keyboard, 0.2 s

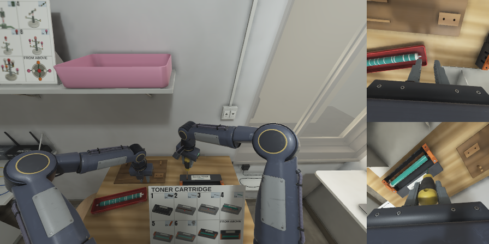R 23 587 433, 0 100 0, -85 1 53, 32. L -214 694 402, 0 100 0, 100 0 1, 26. Base. Camera 822, 0 59 81, 100 0 0

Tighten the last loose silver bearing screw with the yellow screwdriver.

R> a19 q21 x32
